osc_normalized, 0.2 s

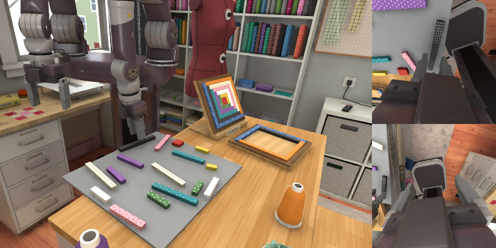R 332 -104 861, 0 0 -100, 0 -100 0, 94. L 267 154 761, -14 8 -99, -58 -81 2, 31. Base. Camera 967 407 1130, -90 -11 -41, -15 99 5

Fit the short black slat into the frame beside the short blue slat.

[0.000, 0.000, 0.000, 0.000, 0.000, 0.000, -1.00, 0.002, -0.004, -0.072, 0.000, 0.000, 0.000, 0.34, 0.000, 0.000, 0.000]
